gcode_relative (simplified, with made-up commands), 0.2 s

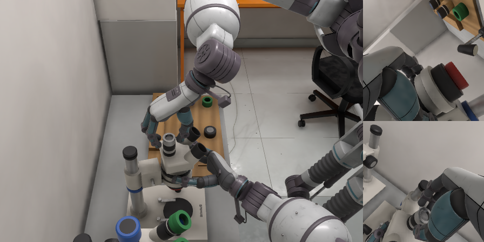R 648 218 1188, 2 0 -100, 99 13 2, 39, tips 22 29 153, 34 89 154, 9 88 155. L 621 214 1066, 99 -4 10, 4 100 0, 82, tips 21 -8 153, 34 -109 155, 9 -110 155. Base. Camera 618 868 1893, 0 -71 -70, -100 1 0

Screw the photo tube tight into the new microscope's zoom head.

T1 G91 G1 X-0.2 Y0.3 Z0.2 A0.0 B0.0 C0.0 S30.5
T1 M100 (thumb) 0.0 1.5 0.0
T1 M100 (index) 0.0 -2.0 0.0
T1 M100 (middle) 0.0 -2.6 0.0
T2 G91 G1 X0.0 Y0.0 Z0.0 A0.0 B0.0 C0.0 S66.7
